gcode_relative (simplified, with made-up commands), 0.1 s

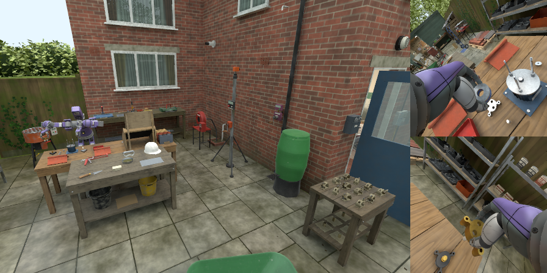R 489 -438 1037, 2 -6 -100, 33 -94 6, 42, tips 15 17 125, 24 76 126, 6 72 126, -10 43 56. L 509 -8 1008, 5 0 -100, -96 28 -5, 45, tips 15 -16 124, 24 -76 126, 6 -76 125, -10 -43 56. Base. Camera 4045 544 2097, -85 40 -34, 42 91 1

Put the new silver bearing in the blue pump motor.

T1 G91 G1 X0.0 Y0.0 Z0.0 A0.0 B0.0 C0.0 S26.6
T2 G91 G1 X0.5 Y-23.7 Z-0.1 A-0.1 B0.2 C-3.0 S30.3
